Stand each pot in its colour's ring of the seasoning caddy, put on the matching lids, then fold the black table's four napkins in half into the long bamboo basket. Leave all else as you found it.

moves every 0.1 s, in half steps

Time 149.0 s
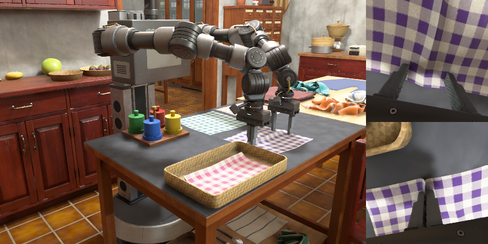C517 R560599510500600500434500575002e503510523 L597599543500600500434500575062e576509598

L502506498500500500497
hold
L502506500498500500497
hold
L502506498500500500497
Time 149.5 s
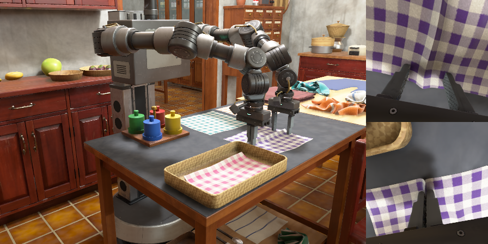C517 R560599510500600500434500575002e503510523 L597599543500600500434501575056e576509599

L502506498
L502506498500500500497
hold
L502506498500500500497
hold
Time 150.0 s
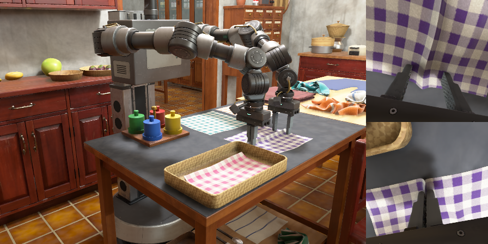C517 R560599510500600500434500575002e503510523 L597599543500600500434500575050e576509598

L500506498500500500497
hold
L500506500500500500497
hold
L502506498500500500497
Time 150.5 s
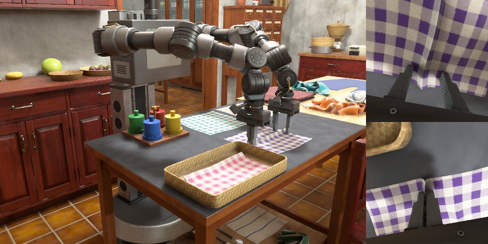C517 R560599510500600500434500575002e503510523 L597599543501600500434500575045e576509598

hold
L502506498500500500497
hold
L500506500500500500497
hold
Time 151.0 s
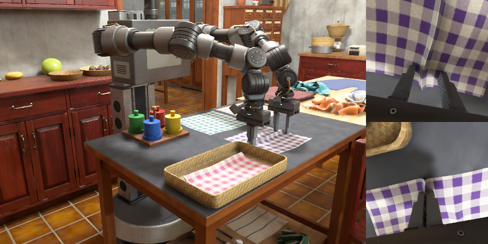C517 R560599510500600500434500575002e503510523 L597599543501600500434500575039e576509598

L500506498500500500497
hold
L502506498500500500497
hold
L502506498498500502497
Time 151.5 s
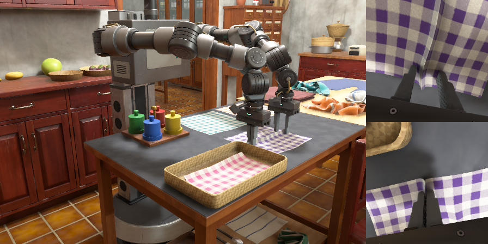C517 R560599510500600500434500575002e503510523 L597599543501600500434500575034e575509598

hold
L500506500500500500497
hold
L502506498500500500497
hold
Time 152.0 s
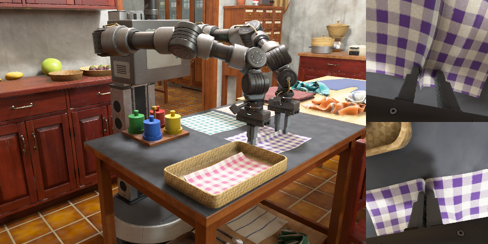C517 R560599510500600500434500575002e503510523 L597599543500600500433500575028e576509599

L502506498500500500497
hold
L500506500500500500497
hold
L500506498500500500497
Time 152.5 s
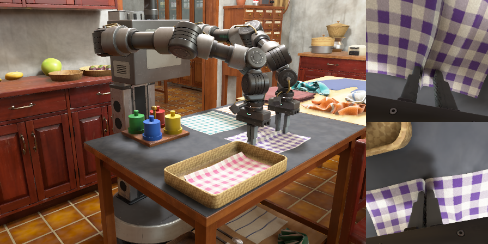C517 R560599510500600500434500575002e503510523 L597599543500600500433500575023e576509599

hold
L502506498500502500497
hold
L502506498500500500497
hold
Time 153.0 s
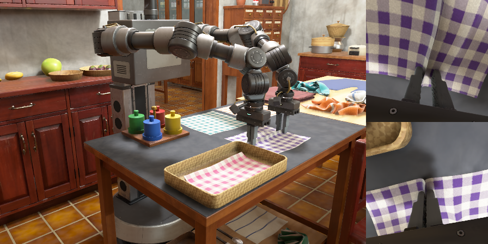C517 R560599510500600500434500575002e503510523 L597599543500600500434500575016e576509598

L500506500500500500497
hold
L500506500500500500497
hold
L500506500500500500497
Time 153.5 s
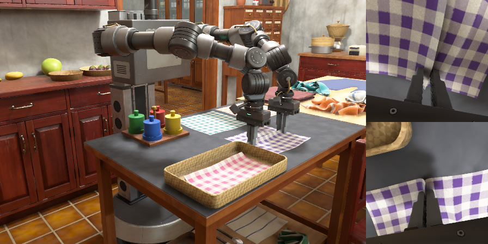C517 R560599510500600500434500575002e503510523 L597599543501600500434501575013e576509599

hold
L500506500500500502497
hold
hold
L500506500500500500497
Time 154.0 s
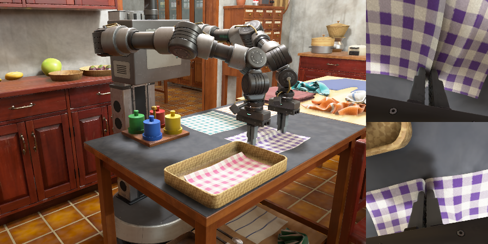C517 R560599510500600500434500575002e503510523 L597599543500600499434501575007e576509599

hold
hold
R500498498 L500498502
R500486500 L498486502
R498468500 L500466502
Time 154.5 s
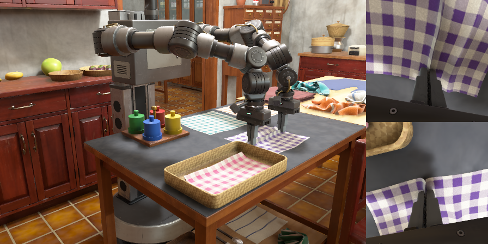C517 R560598510500600500433500575002e503509523 L597599543500600500434501575002e577508599

R498448502 L498448502
R496440504 L495438506
R496436502 L491436505
R494438501498498500500 L491438505500498498500e504448515
R494436499496494498500 L489440505498496498500e508446521
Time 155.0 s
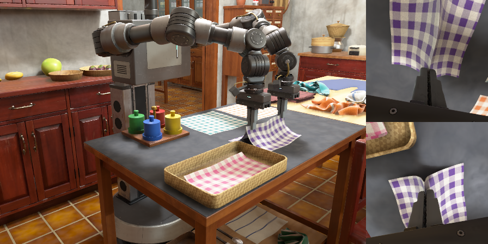C517 R559583511500600499433501574002e500498521 L596583544501600499433502574002e578497602

R492438501494492495500 L487440509496494496500
R490438501495492493500 L483440510494492495500
R490440503494494495500 L483440510494492495500
R490442501494494495500 L483440508494492495500
R492442501496492496500 L483440508495492493500
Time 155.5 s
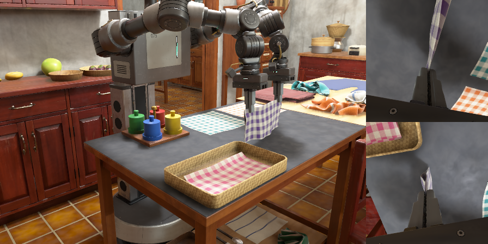C517 R557567511505600494428508569002e494486517 L592568546506600494429508570002e581485609

R492442501496492496500e474448497 L481440510494494495500e499450524
R490442501494494495500e476448501 L481442510494494495500e493444523
R490448503494494495500e476456499 L483446510496494496500e492450521
R494460501496496496500 L487460509496494496500e494468515
R496474500498496498500 L492472503
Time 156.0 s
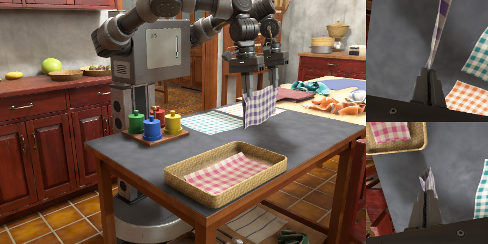C517 R555555511510599491426513565002e488475516 L588555548511599491426514566002e580474615

R500488500
hold
R500500500
L500500502
hold
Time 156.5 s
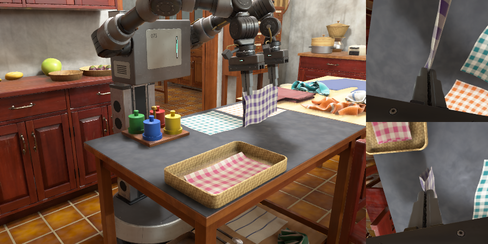C517 R555554511510599491425514565002e487474517 L587554549511599491426514565002e580473615

hold
hold
hold
B500500499
B500500491
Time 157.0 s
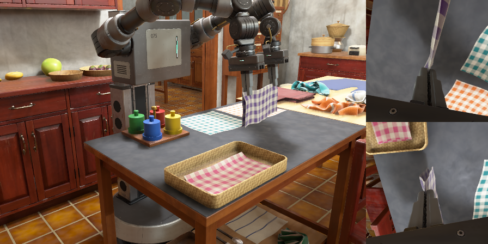C517 R555554511510599491425514565002e487474517 L587554548511599491426514565002e580473615

B500500476
L496500498 B500500458
R494500495 L495500493 B500500443
B500500434
L496498498 B500500430
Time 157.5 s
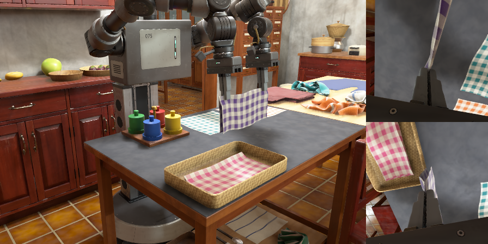C517 R531554495508599489438513577002e468474513 L569554526509599489438514578002e575473596

R498498500 B500500433
B500500440
B500500452
R502500502 B500500468
R504500502 L504500502 B500500485
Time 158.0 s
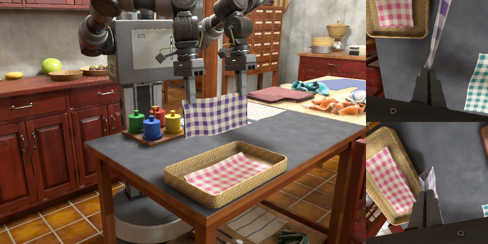C517 R505554484507599488452514587002e444474513 L548554508507599488453514587002e565473574

R508500503 L506500505
hold
hold
hold
R496500500
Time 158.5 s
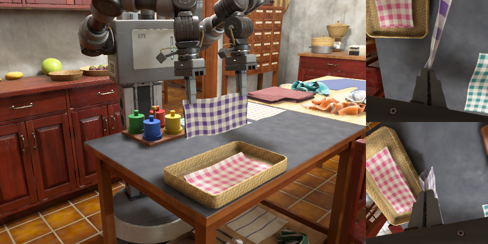C517 R506554484506599488452514587002e444474513 L549554508507599488453514587002e565473573

hold
L502500500
hold
hold
hold
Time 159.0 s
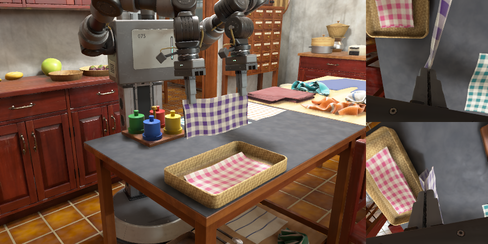C517 R506554484506599488452514587002e444474513 L549554508507599488453514587002e565473573

R500500496 L498500496
R501498490498498498500 L501498492498498498500
R502498478494498497500 L500498484496498498500
R502498466492496495500 L499498474492496495500
R503498452491496493500 L498498464490496495500
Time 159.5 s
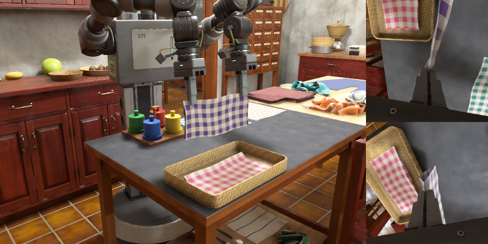C517 R507554479509598485451518585002e444474513 L549554504509598485451518586002e563473572

R504496442489494493500 L501496458489494493500
R507496436487494491500 L501496452489494493500
R505496436485492490500 L499496450487492493500
R505496434485492490500 L499496450487492493500
R505494432485494490500 L500494448487494491500
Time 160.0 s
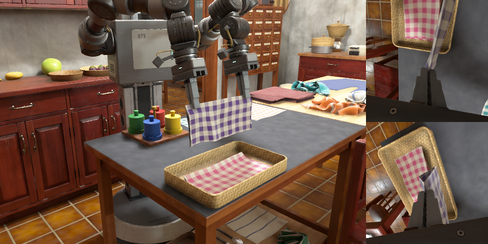C517 R508553463518595475447531579002e442477511 L549553492516596476448529580002e556476567

R507494434485494490500 L502496446487494491500
R507496434485492490500 L502496442485492490500
R511500435485492490500 L507500440481490488500
R513504435483492490500 L509502439481490488500
R519506438481494488500 L514508441481492486500
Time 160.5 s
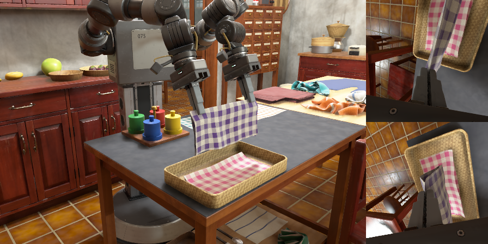C517 R511553447528589464446545571002e442481509 L551553477527590465446545571002e546481562

R523512438481494486500 L518512442481494486500
R528516443483494486500 L520516450481494486500
R530520445481494486500 L521518454481494486500
R531528451480494484500 L523526458479494486500
R529536455480494484500 L522536462479494486500e492552483
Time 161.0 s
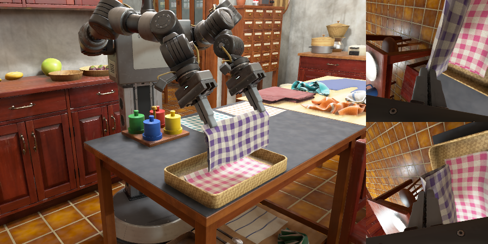C517 R518558433540579453449562560002e443491506 L556558465540579453449562560002e539490557

R522544464 L517544470487496489500e490560485
R515548475494498495500 L513550477e487564487
R509546487 L509546487e491556489
R507538495 L507538495e498536496
R502526498 L502526498e500522498
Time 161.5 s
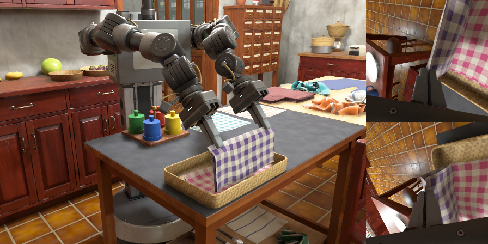C517 R521569428543575451450566557002e447503506 L559569461543576451451565557002e537504554

R500514500 L500514500e502516498
R500506500 L498508500e500510500
hold
hold
hold
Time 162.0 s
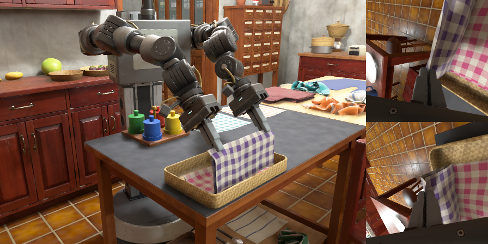C517 R521570428543575450450566557002e447504506 L559570460543575451451566557002e537506554

hold
hold
hold
R498502504502500500500 L500502504
R495504508502500502500 L495504508502500502500
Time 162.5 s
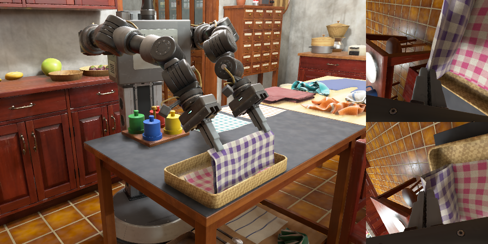C517 R521570428543576451450566557002e447504506 L559570461543575451451566557002e537506554

R488506515504500502500 L491506513
R484508518504500504500 L484510518504498504500
R481512522506500505500 L481514522506498505500
R481516522506500505500 L481516522506500505500
R483520522506500505500 L483520522506500505500
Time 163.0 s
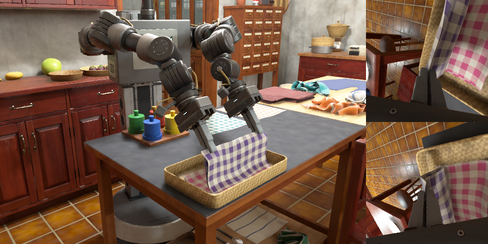C517 R517573433540579454448561559002e443502504 L555573466541579454448562559002e540504555

R484522520508500505500 L486522521505500507500
R486524519507500507500 L484524518507500507500
R484524516507500507500 L486524519508500505500
R486526519507500507500 L484524518508500505500
R484526518508500505500 L486524519507500507500
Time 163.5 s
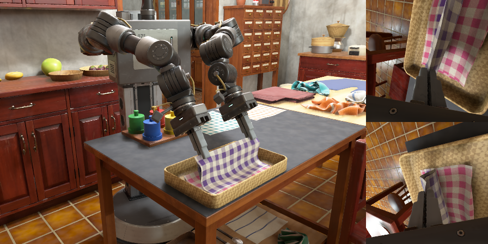C517 R513580438536584459445555563002e441502503 L551579470537583458445555562002e542506555

R484524518508500505500 L486524517507500507500
R484524518507500507500 L486524519507500507500
R484524518507500507500 L484524518508500505500
R486524519505500507500 L486524519508500505500
R484522518505500507500 L484524518507500507500
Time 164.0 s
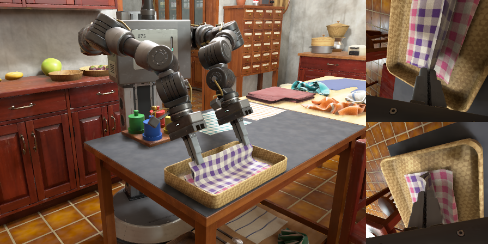C517 R510586442532587463442548566002e440503503 L547586474532587464442549566002e543508555

R484524518507500507500 L484522518507500507500
R484522518508500505500 L484522518507500507500
R486520517508500505500 L486522517506500505500
R489514511 L491516513504500502500
R493510509504500502500 L493510509504500502500
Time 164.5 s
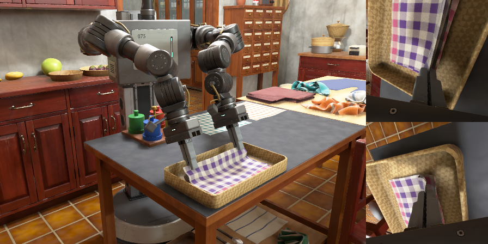C517 R506591446528590468441543568002e440504502 L544591478528590468440543568002e543511555

hold
R500502502 L498502502
hold
hold
hold
R500498500500500500533 L500498500500500500533
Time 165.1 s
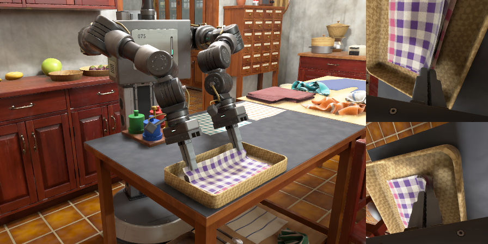C517 R506591446528591469440542569002e440505502 L543591479528591469440542568002e543511555

hold
hold
R500500502
hold
hold
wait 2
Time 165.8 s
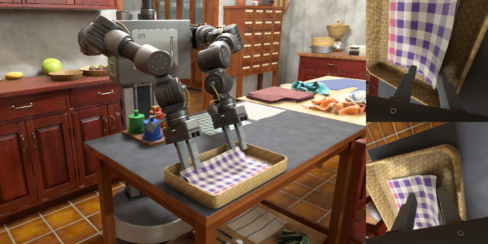C517 R506591446528591469440542569035e440505502 L543591479528591469440542568035e543511555

R498492502 L500492502
R498482504500500502500 L498482504
R495464508502500504500 L495464508502500502500
R495450511504500504500 L493452513506500505500
R492442519507502507500 L494442519509502509500
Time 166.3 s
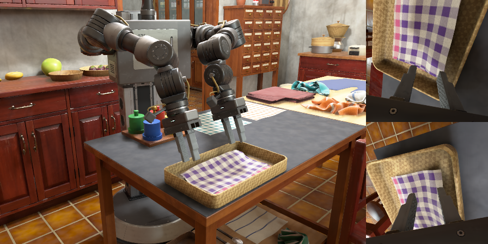C517 R505583448526592470440539569035e439500503 L542583480526592471439539569035e544507556

R493442529511504509500 L495440528511504509500e515442510
R494444540515506512500 L498442534515506512500e517434514
R495446548519508514500 L502444538519508514500e511436513
R492448551520508516500 L504448541520508516500e510440515
R494450552521508514500 L502450540519508514500e508444515
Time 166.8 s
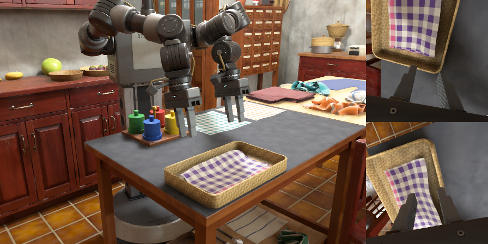C517 R503570458514597482440522577035e443489507 L542569489514597482440522577035e548492559

R495452550519508514500 L502454538517508514500e507452513
R495456546515506512500 L500458534517506512500e500458514
R496466534511504509500 L503470526513504509500
R496480522507504507500 L500480516508504505500
R499492510 L501492506504502502500
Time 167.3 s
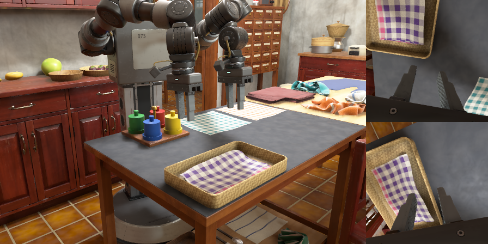C517 R502561467505600492443510581035e449482512 L542561496505600492443510581035e549483562

hold
R500500500502500500500 L500500500
hold
hold
hold
B500500504
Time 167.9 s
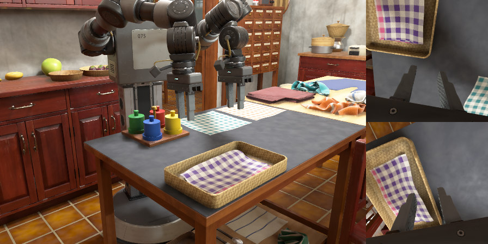C517 R502561467505600493443509582035e450482512 L542561496505600492443509581035e549483562

B500500515
R500500500 B500500532
R504500502 L506500503 B500500549
R508500503 L508500505 B500500562
B500500570
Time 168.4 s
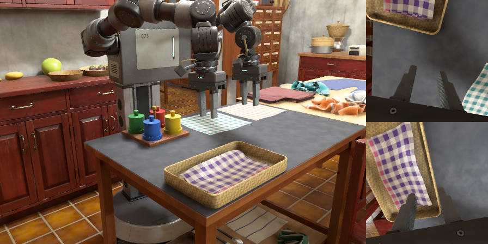C517 R523561474506600493433509574035e465483513 L559561508506600493433509573035e558483574

B500500573
R500498502 L500498502 B500500570
B500500564
B500500553
R498500500 L498500498 B500500539
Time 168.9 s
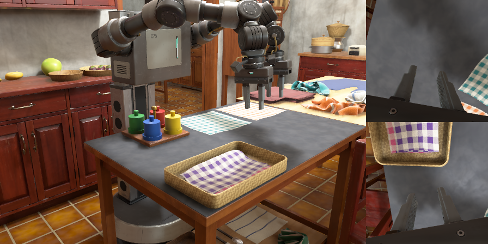C517 R559561495507600495417509556035e495483519 L587561537507600494417509555035e569482601

R496500498 L496500496 B500500522
R494500495 L494500495
R493500493 L494500495
hold
hold
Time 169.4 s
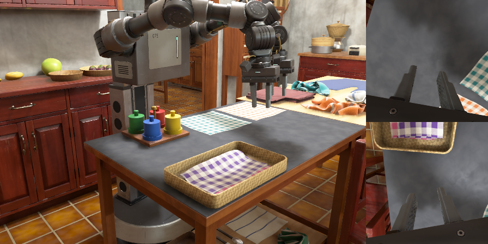C517 R564561499507600495415509552035e498482520 L590561541508600495415509552035e570483604

hold
R495502508500500500525 L497502506500500500533
R489504513500502500500 L491504511500502500500
R477508526502504500500 L484508520500504500500
R472512539502506502500 L476510532502506502500
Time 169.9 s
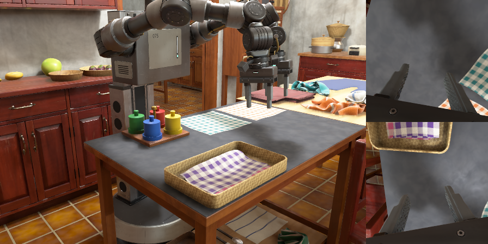C517 R562562501507600495416509554060e496481517 L588563543508600495416509553067e573482607

R462516550502508502500 L473514541502508502500
R457518558502508502500 L469518547502508502500
R453518559502510502500 L467520549502508502500
R453520561502510502500 L465520548502510502500
R453520561502508502500 L467518549502510502500
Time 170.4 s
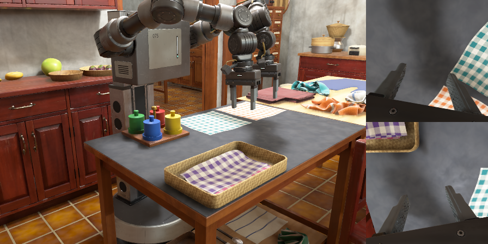C517 R551567515506600496420507560060e488481510 L580567554506600496420507559068e581482616

R453520561502508502500 L466518551502510502500
R453520561502510502500 L466520551504508502500
R453520561504510502500 L466520551504508502500e519502526
R453520561504508502500 L467520549502508504500e517502524
R453520561504508502500 L467518549502510502500
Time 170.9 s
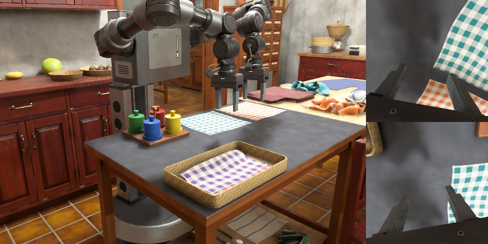C517 R539572530504600497425505566060e485483506 L572572566504600497425505565068e587483624

R455520563502508502500 L466520551502510502500
R455520561502510502500 L466520551502508502500
R455520561502510502500 L467520549504508504500
R453520561502510502500 L467518549504510502500
R453520561502508504500 L467520549502510502500
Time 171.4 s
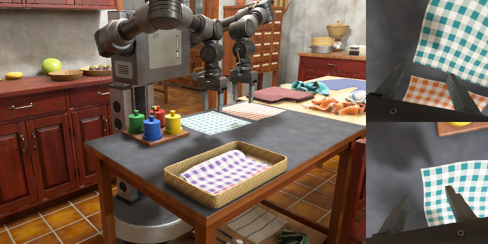C517 R527577546502600498431503572060e487486506 L563577579502600498430503571068e591485628

R453520559504508504500e519508514 L467520549502510502500
R453522561504510502500 L464524552504510504500
R455526559502512502500 L464528552504512502500e509512507
R460538552502508502500 L465538548502510502500e508524501
R465548544502504502500 L469548543e503530492
